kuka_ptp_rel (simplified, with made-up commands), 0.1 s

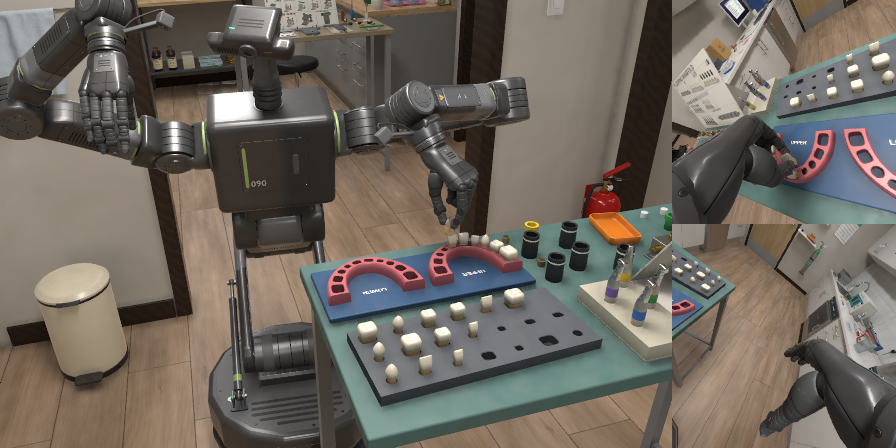R joints 153 58 -81 109 -75 107 -126, 378 -256 287, 0 0 -100, 100 0 0, 96, tips 15 -12 123, 21 106 124, 4 106 125, -13 107 122, -28 104 102. L joints 133 60 -96 121 76 -104 92, 471 299 102, 1 0 -100, -78 -62 -1, 1, tips 15 -37 124, 16 -59 125, 7 -45 63, -10 -43 56, -22 -42 51. Torso joints 158. Base. Camera 1396 -35 617, -87 12 -47, 15 99 -4

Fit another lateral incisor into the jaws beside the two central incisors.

L: PTP_REL {A1 0.08, A2 0.07, A3 0.12, A4 0.27, A5 0.21, A6 -0.29, A7 0.20}
L: GRIP(0.0)
